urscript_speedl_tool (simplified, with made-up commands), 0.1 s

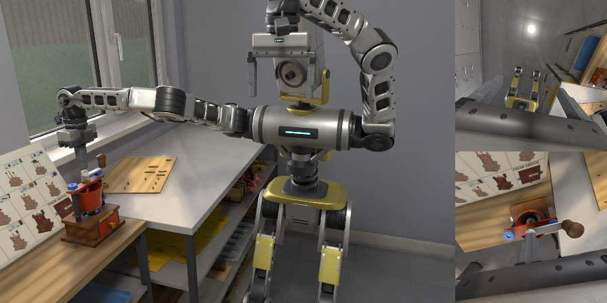R -450 391 1025, 0 100 0, 36 0 93, 0. L 109 138 766, 0 100 0, -93 0 36, 110. Base. Camera 624, -1 33 94, 100 3 0

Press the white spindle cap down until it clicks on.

right: speedl(in_tool([0.000, 0.000, 0.000, 0.00, 0.00, 0.00]), a=5)
right: rq_move(255)
left: speedl(in_tool([0.000, 0.000, 0.000, 0.00, 0.00, 0.00]), a=5)
left: rq_move(0)
set_base([0.000, 0.000, 0.00])
